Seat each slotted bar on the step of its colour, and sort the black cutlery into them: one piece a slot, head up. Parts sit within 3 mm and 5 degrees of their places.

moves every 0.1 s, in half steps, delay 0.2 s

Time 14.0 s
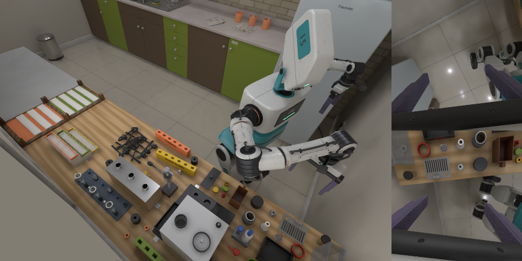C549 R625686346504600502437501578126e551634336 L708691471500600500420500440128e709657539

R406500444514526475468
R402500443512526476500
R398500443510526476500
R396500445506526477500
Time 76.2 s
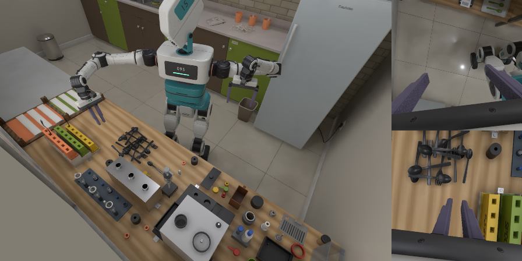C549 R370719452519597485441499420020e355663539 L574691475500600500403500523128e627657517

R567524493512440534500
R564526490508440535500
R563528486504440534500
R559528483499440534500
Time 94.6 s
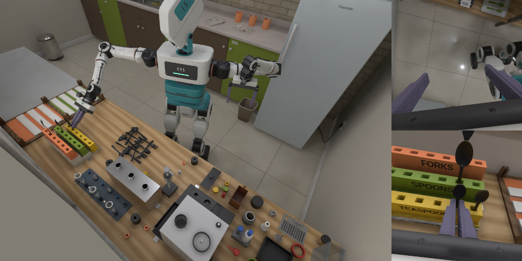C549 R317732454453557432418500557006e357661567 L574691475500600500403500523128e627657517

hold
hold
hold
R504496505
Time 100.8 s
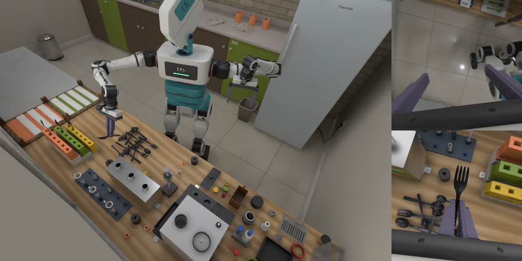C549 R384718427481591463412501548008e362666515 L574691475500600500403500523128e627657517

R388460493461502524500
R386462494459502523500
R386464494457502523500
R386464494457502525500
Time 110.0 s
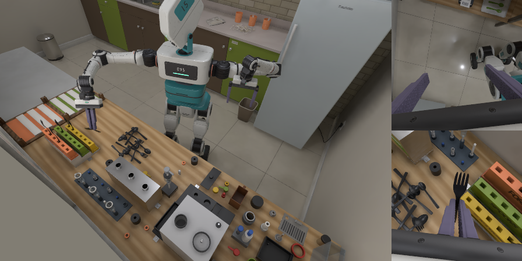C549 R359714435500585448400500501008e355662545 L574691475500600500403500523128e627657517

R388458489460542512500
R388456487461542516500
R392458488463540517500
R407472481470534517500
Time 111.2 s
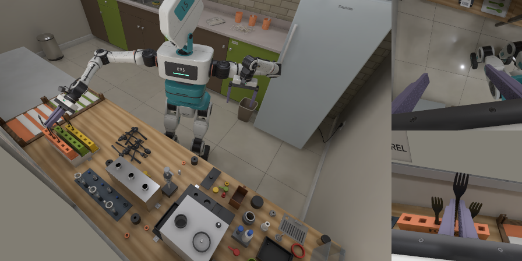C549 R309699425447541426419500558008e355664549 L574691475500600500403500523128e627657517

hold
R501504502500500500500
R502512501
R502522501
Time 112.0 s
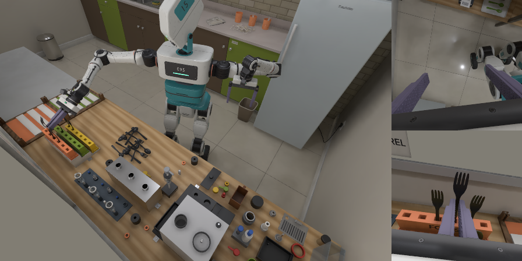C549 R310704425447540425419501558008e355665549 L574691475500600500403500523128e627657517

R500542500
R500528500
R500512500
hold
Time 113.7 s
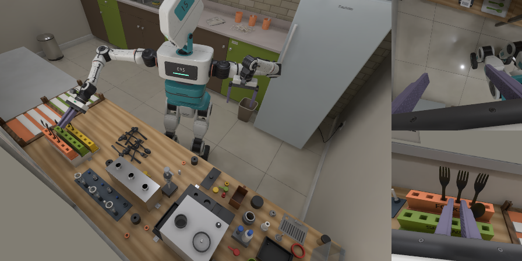C549 R319710435454544423414500551015e355663559 L574691475500600500403500523128e627657517

R548496528515462495500
R547496524513464496500
R547496526513464496500
R555496532518456497500e506500519
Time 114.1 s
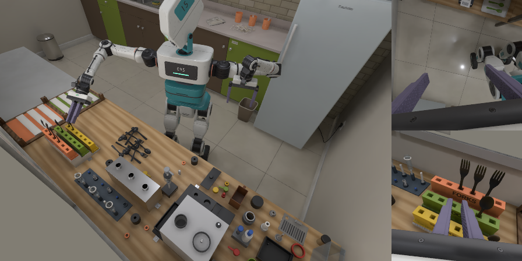C549 R330709443478554419404500526020e358659569 L574691475500600500403500523128e627657517

R568494538520448498500e503506512
R579494543523440500500
R585494548526436503500
R584496546525434507500
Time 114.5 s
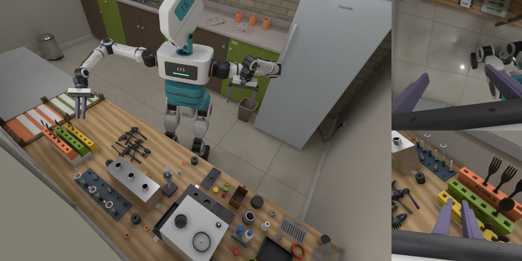C549 R343708451506565425400500492020e359658574 L574691475500600500403500523128e627657517

R579502543526434509500
R575506536525434514500
R572508531523434516500
R569510528520434519500
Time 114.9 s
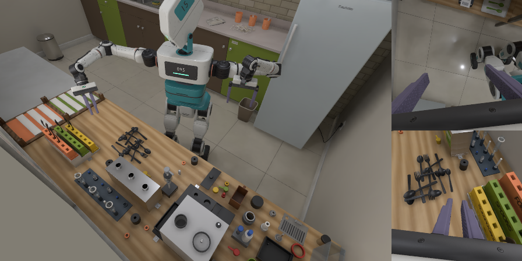C549 R361707461534579448416500445020e358659569 L574691475500600500403500523128e627657517

R563514523519434522500
R559518516515436523500
R555520511511436524500
R552524506508436527500
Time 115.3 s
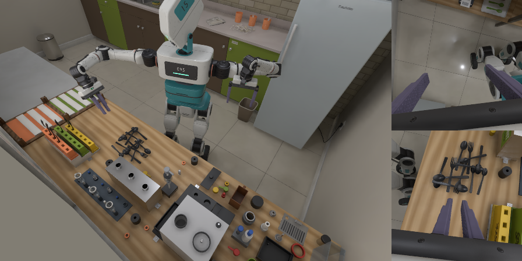C549 R376710467539590480453500412020e355661556 L574691475500600500403500523128e627657517

R548526500506436527500e501502431
R544530495502436527500
R539534491497436526500
R536538487495436524500
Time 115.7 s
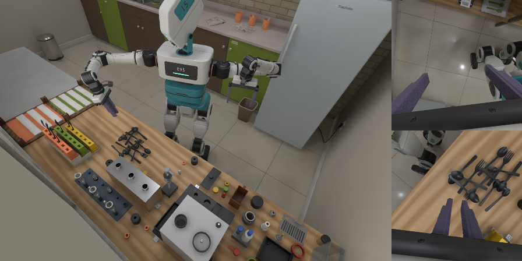C549 R387715467524597500501500400020e355663541 L574691475500600500403500523128e627657517

R534538480490436524500
R533540478488436522500
R531542478486436523500
R531542478481436520500
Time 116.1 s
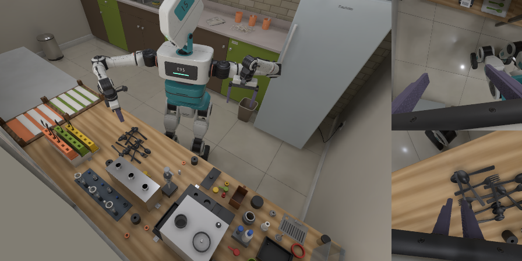C549 R395724464504600502549500413020e357665530 L574691475500600500403500523128e627657517

R531542478480436516500e503510495
R529544479479440514500e499510504
R525548480480446510500e499516511
R519546486485462505500e496512516
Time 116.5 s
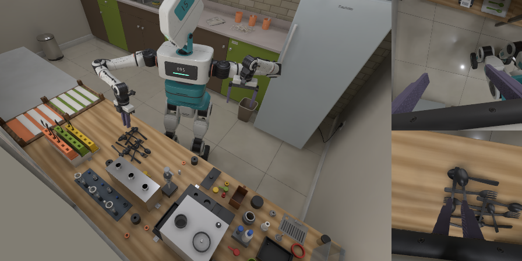C549 R401733459491599487584500446020e358668525 L574691475500600500403500523128e627657517

R510538493492480502500e498512509
R504524499496492501500
hold
hold
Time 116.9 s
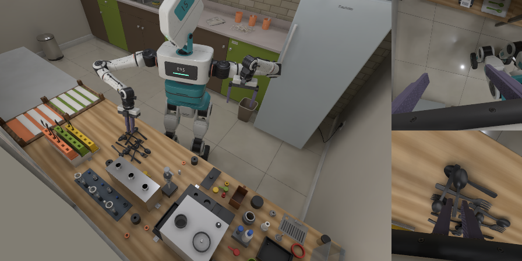C549 R405742457492597476595500469020e358671527 L574691475500600500403500523128e627657517

hold
R499502498
R499514498
R500528500
R500532500
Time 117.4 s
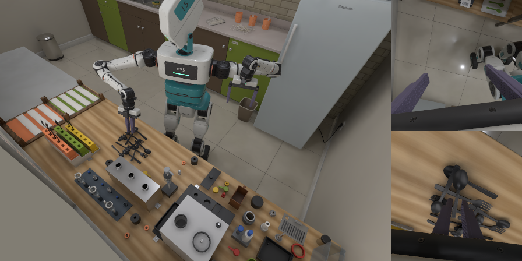C549 R405743457492597475595500469020e358672527 L574691475500600500403500523128e627657517

R501530502500502500480
R500518500
R500506500
hold
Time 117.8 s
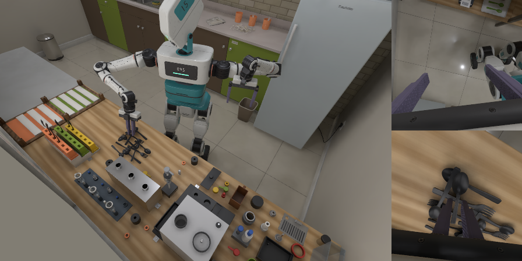C549 R405749457492597475595500468020e358674527 L574691475500600500403500523128e627657517

hold
hold
hold
hold
hold
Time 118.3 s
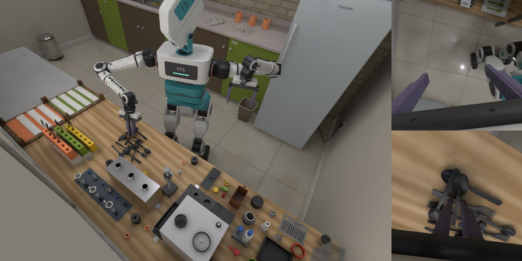C549 R405750457492597475595500468009e359675527 L574691475500600500403500523128e627657517

hold
R500498500
R500484500
R500466500502502499500
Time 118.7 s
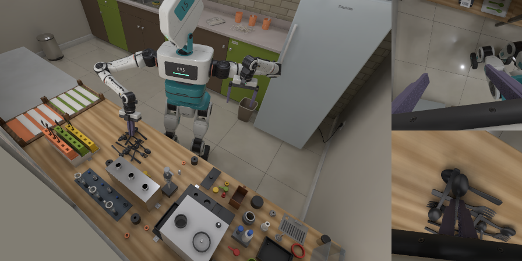C549 R405750457492597475595500468008e359675527 L574691475500600500403500523128e627657517

R492448500504514499500
R482434501506530498500
R471432500509548495500
R465438500510562493500
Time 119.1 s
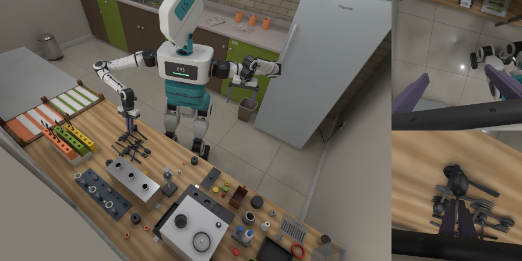C549 R404741457491597477592500461008e358672527 L574691475500600500403500523128e627657517

R461442501510566493500
R461442501510568491500
R461442501507568490500e500476494
R461444501507568490500e498476501
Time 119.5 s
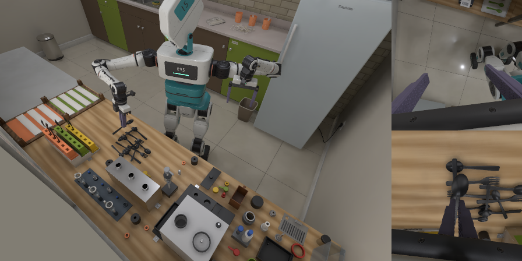C549 R396727457489599490565499424008e358668524 L574691475500600500403500523128e627657517

R458446500505568488500
R458452498504566486500
R455456497503566482500
R454458493500566479500
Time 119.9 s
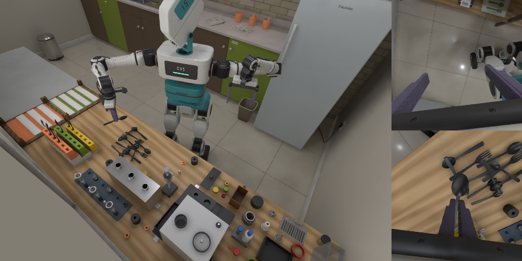C549 R387715457495600499517499402008e358664524 L574691475500600500403500523128e627656518

R453464489496564478500
R452470487491564478500
R452474485489564476500
R449478482484562475500
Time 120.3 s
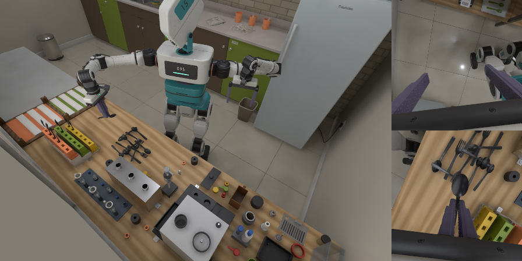C549 R377706455511599496468500405008e357662527 L574691475500600500403500523128e627656518

R448482480481560477500
R448486478477560478500
R447490476473560479500
R445492475470560482500
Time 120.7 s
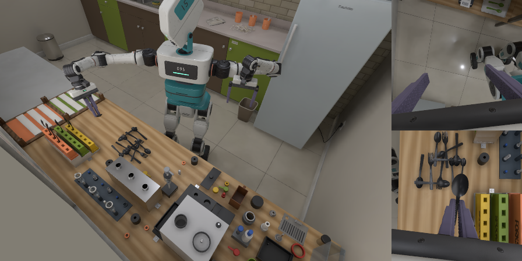C549 R366702451523594476428500431008e355662537 L574691475500600500403500523128e627656518

R444496473464558485500
R446500472463556488500
R443502471460556493500
R443504469460556497500e512492561
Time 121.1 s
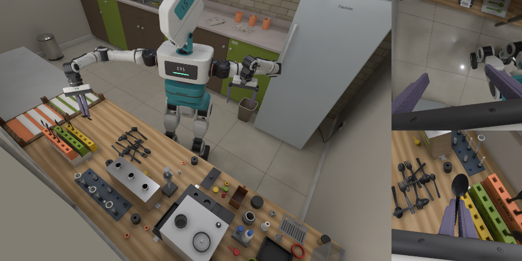C549 R353700445517581445405500470008e355662552 L574691475500600500403500523128e627656518

R450504473463550501500e506496542
R457504475468544503500e503498524
R460502478470540505500e501498510
R467504480474536505500
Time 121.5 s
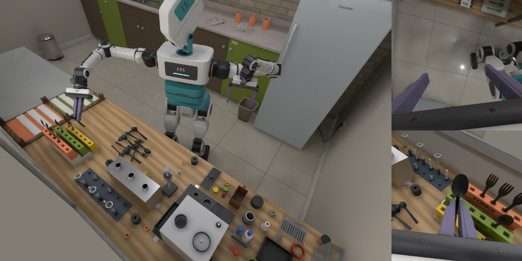C549 R341701439491562422401499511008e357660565 L574691475500600500403500523128e627658517

R470504482479532506500
R470502482479532506500
R465506481478534509500
R461508480475538514500
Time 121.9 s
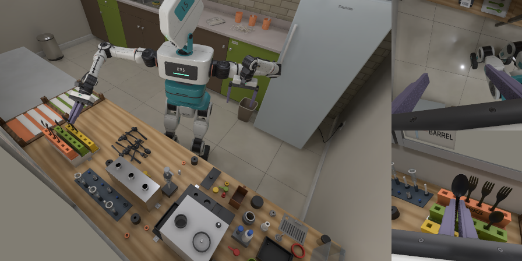C549 R334702434468546417407499536008e357660565 L574691475500600500403500523128e627657517

R467512480477534513500
R481516487486522508500
R490518495493510504500
R496512499
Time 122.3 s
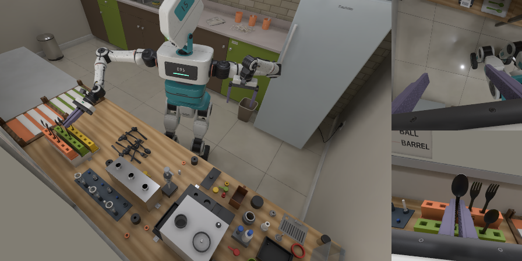C549 R327705430445530422418500558008e355665556 L574691475500600500403500523128e627657517

hold
hold
hold
R501502502502496501500
R501504502502490501500
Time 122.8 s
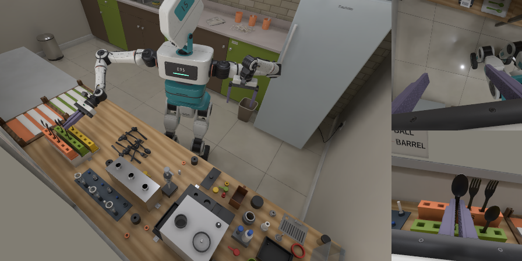C549 R326707430443527423420501560008e355667553 L574691475500600500403500523128e627657517

R501508502
R500510500
R500520500
R500530500
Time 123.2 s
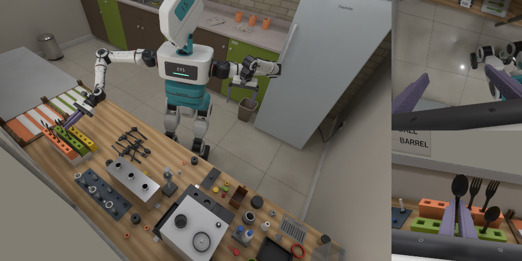C549 R327708430446528421417499556008e355666555 L574691475500600500403500523128e627657517

R499540498
R499548498
R500546500e499508484
R500538500
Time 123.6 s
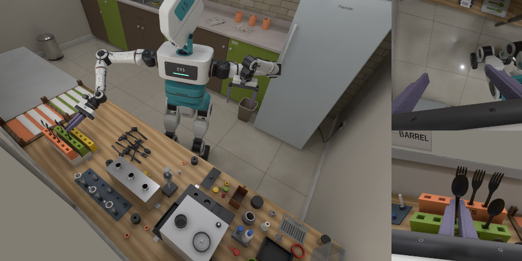C549 R327714430446528421417499556008e355668553 L574691475500600500403500523128e627657517

R498518499
hold
hold
hold
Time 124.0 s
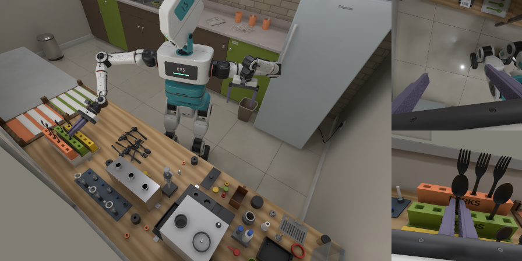C549 R326722430446528421417499556008e355670550 L574691475500600500403500523128e627657517

R500500500500500500510
R500500500500500500507
hold
hold
R507498508
